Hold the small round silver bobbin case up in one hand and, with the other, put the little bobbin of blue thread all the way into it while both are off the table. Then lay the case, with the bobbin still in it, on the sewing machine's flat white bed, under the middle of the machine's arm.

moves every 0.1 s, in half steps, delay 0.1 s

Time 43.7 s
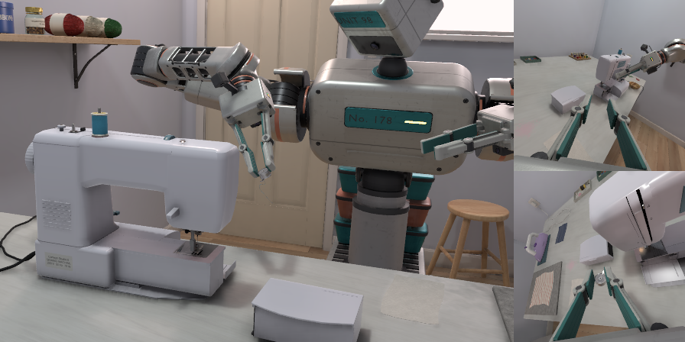C514 R500559493518567428410541516022e432520603 L587545486406527479477494597034e731537512

R365550522489500532500
R365554528489498532500
R368556534491498533500
R372556540491498533500
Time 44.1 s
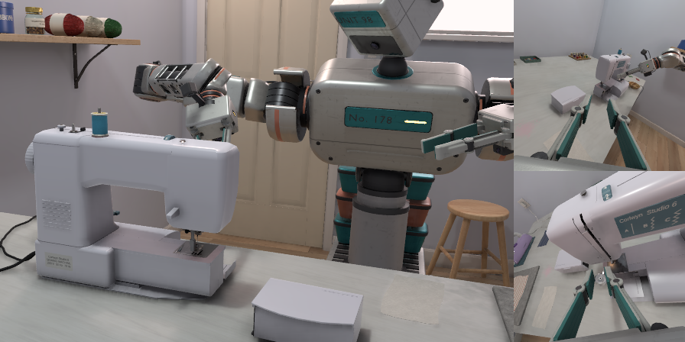C514 R478567496507564424404525512022e431533619 L587545486406527479477494597034e731537512

R376560548491498533500
R382562552491500533500e527582605
R398558547490500530500
R421550534491500526500
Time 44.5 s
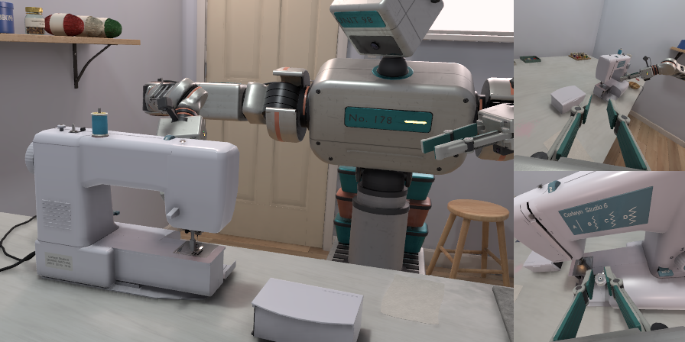C514 R458576504497560420401508511022e434546636 L587545487406527479477494597034e731537512

R450540503494498518500
R473530473496500512500
R484522441
R484520424
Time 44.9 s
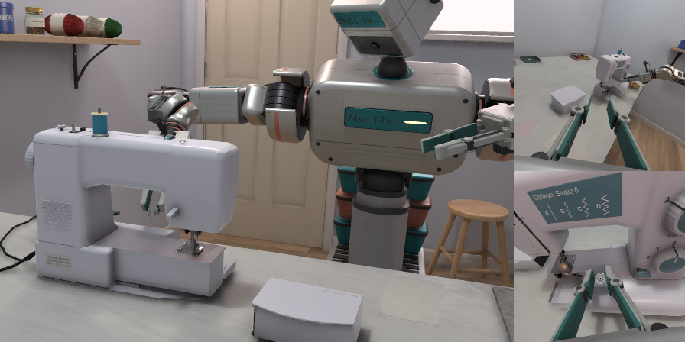C514 R452582502492558419400500510022e434547637 L587545487406527479477494597034e731537512

R482520423
R484520431
R486518448
R490512466
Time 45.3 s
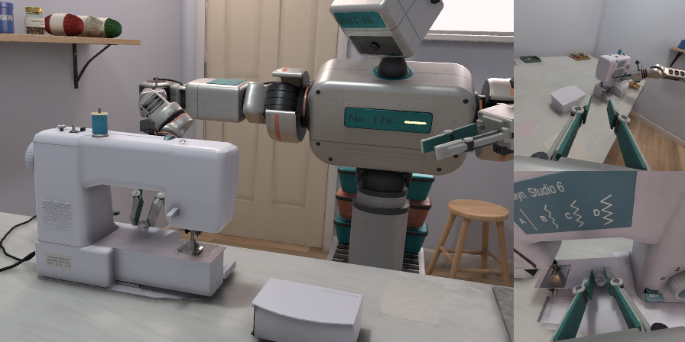C514 R449585490492558419401500510022e431540624 L587545486406527479477494597034e731537512

R496508482
hold
hold
hold
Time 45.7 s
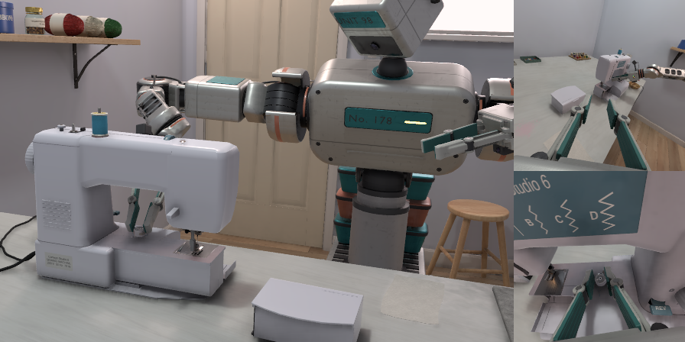C514 R449586488492557418401500510022e431539622 L587545486406527479477494597034e731537512

hold
hold
hold
hold
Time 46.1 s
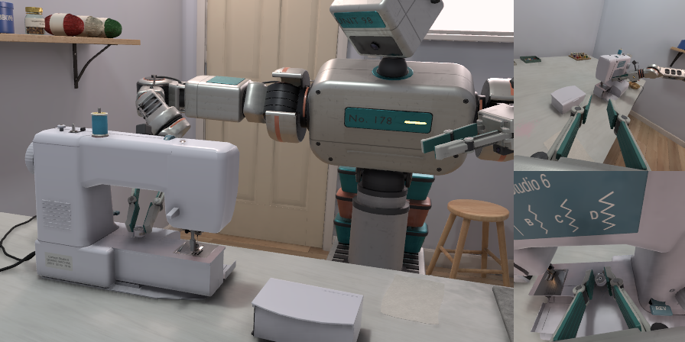C514 R449586488492557418401500510022e431539622 L587545486406527479477494597034e731537512

hold
R498502499
R498504499
R500506500
R500508500
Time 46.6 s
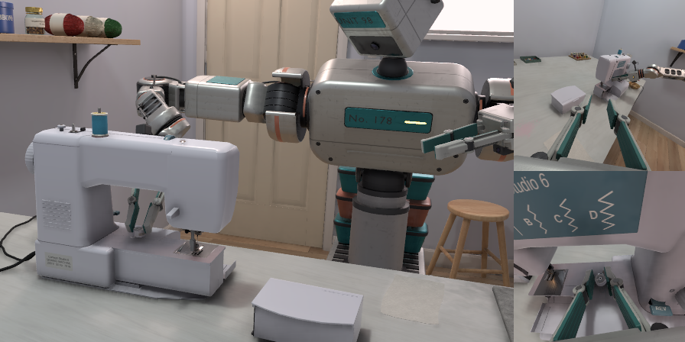C514 R448587488492557418401500510022e431539622 L587545486406527479477494597034e731537512

hold
R500506500
R500506500
R500506500
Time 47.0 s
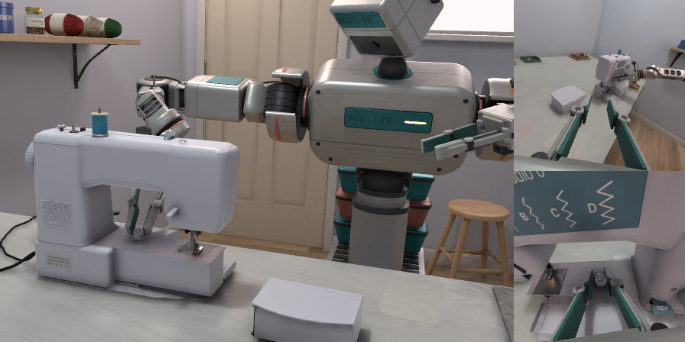C514 R448588488492557418401500510022e431539622 L587545486406527479477494597034e731537512

R500506500
R499506502
R499508502
R500500500
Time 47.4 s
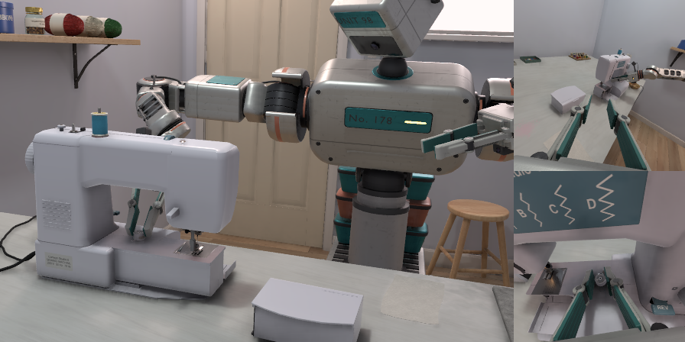C514 R448588488492557418400500510022e431539622 L587545487406527479477494597034e731537512

hold
hold
hold
hold
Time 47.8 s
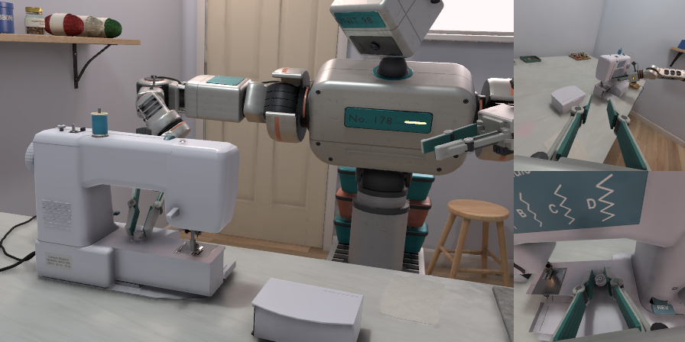C514 R448588488492557418401500510022e431539622 L587545486406527479477494597034e731537512

hold
hold
R500500500500500500510
hold
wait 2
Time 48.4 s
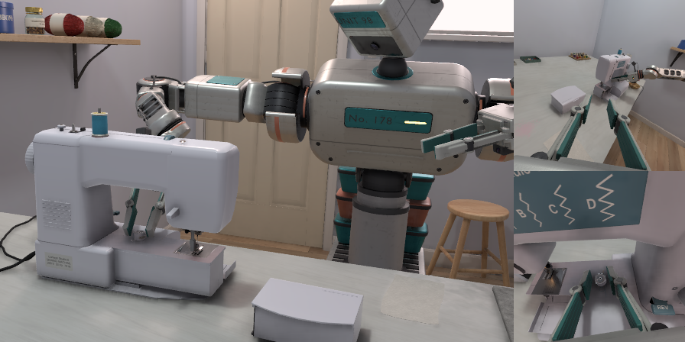C514 R449588488492557418401500510032e431539622 L587545486406527479477494597034e731537512

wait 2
R499498502
R499494504
R502486511
R504476528
R507468548
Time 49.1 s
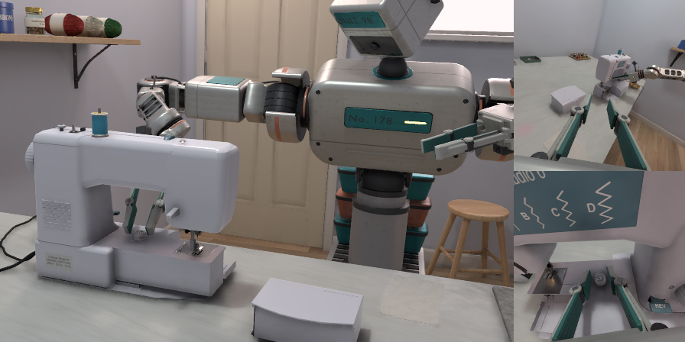C514 R449586489492557418401500510032e431540624 L587545486406527479477494597034e731537512

R510464574
R514464595
R519464609
R523466614e548566610
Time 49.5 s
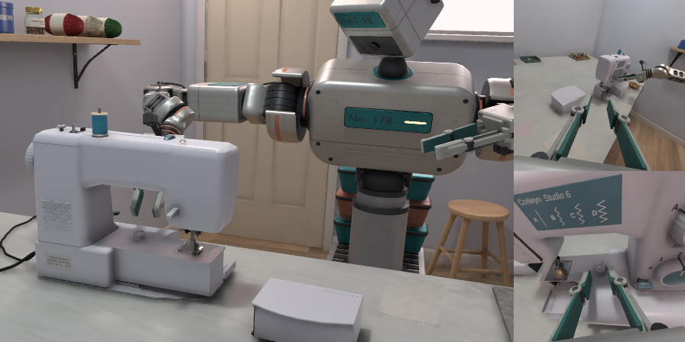C514 R450580503492557418401500510032e435547638 L587545486406527479477494597034e731537512

R526468613e554564609
R525472605e557558599
R518478583e549544576
R510486557501498498500e536530552
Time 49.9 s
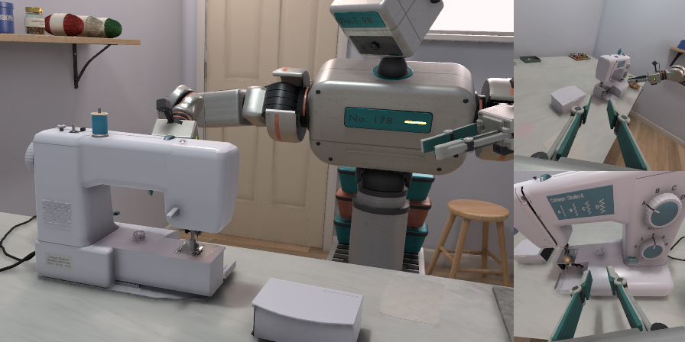C514 R454575520491557418401500511032e444556655 L587545487406527479477494597034e731537512

R505492531e521516523
hold
R500498503
hold
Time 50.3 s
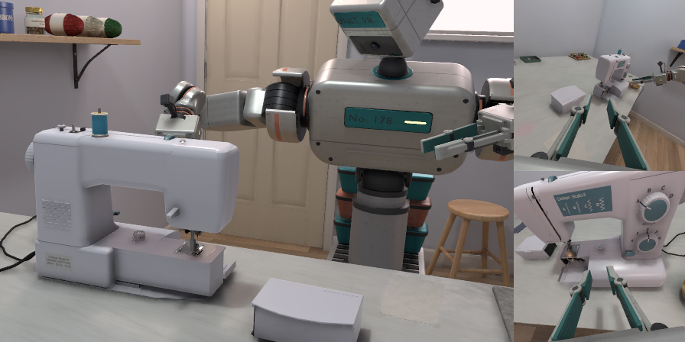C514 R455574524492557418400500510032e446559658 L587545486406527479477494597034e731537512

hold
hold
hold
hold
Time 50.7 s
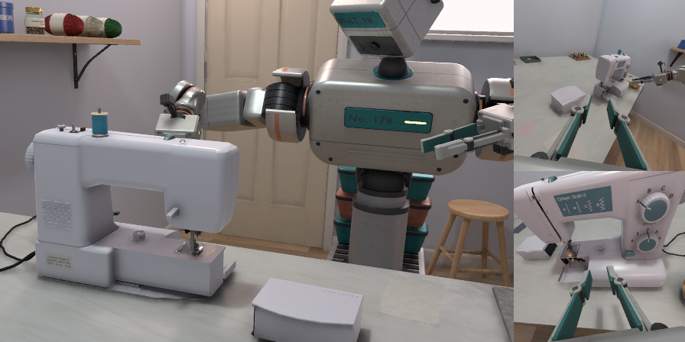C514 R455574524492557418400501510032e446559658 L587545486406527479477494597034e731537512

hold
hold
hold
hold
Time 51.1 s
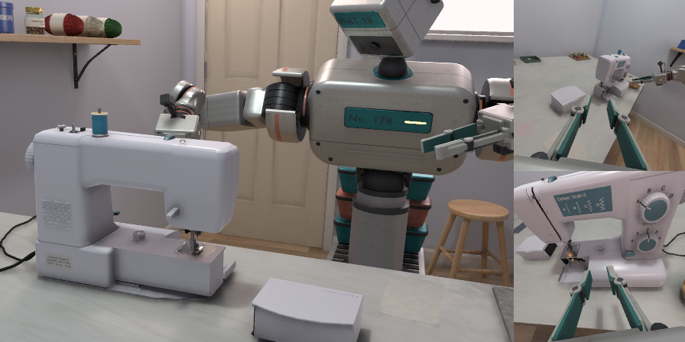C514 R455574524492557418400501510032e446559658 L587545486406527479477494597034e731537512

done
